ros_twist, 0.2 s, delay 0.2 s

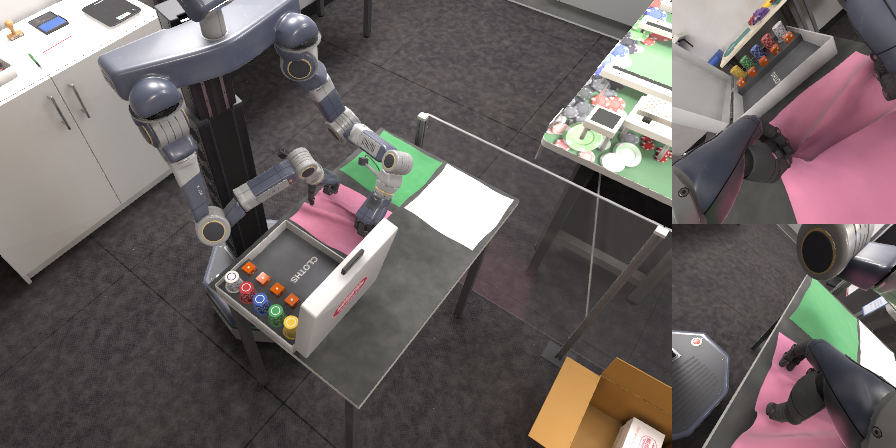R 244 136 21, 3 -17 -99, -18 97 -17, 58, tips 15 10 125, 24 82 125, 6 83 125, -10 41 63, -22 40 57. L 433 167 15, 0 0 -100, -18 98 0, 0, tips 16 -46 121, 23 -59 125, 5 -56 124, -10 -43 56, -22 -42 51. Base. Camera 1118 -474 1284, -48 37 -80, 63 78 -2

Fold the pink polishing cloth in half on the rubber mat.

right_twist: {linear: {x: -0.003, y: 0.012, z: 0.001}, angular: {x: 0.00, y: 0.00, z: 0.00}}
right_gripper: {position: 0.080}
right_thumb: {thumb_x: 0.000, thumb_y: -0.020, thumb_z: 0.000}
right_index: {index_x: -0.001, index_y: 0.034, index_z: -0.004}
right_middle: {middle_x: 0.000, middle_y: 0.031, middle_z: -0.001}
right_ring: {ring_x: 0.000, ring_y: 0.000, ring_z: 0.000}
right_little: {little_x: 0.000, little_y: 0.000, little_z: 0.000}
left_twist: {linear: {x: 0.000, y: 0.000, z: 0.000}, angular: {x: 0.00, y: 0.00, z: 0.00}}
left_gripper: {position: 0.000}
left_thumb: {thumb_x: 0.000, thumb_y: 0.000, thumb_z: 0.000}
left_index: {index_x: 0.000, index_y: 0.000, index_z: 0.000}
left_middle: {middle_x: 0.000, middle_y: 0.000, middle_z: 0.000}
left_ring: {ring_x: 0.000, ring_y: 0.000, ring_z: 0.000}
left_little: {little_x: 0.000, little_y: 0.000, little_z: 0.000}
cmd_vel: {linear: {x: 0.000, y: 0.000}, angular: {z: 0.00}}
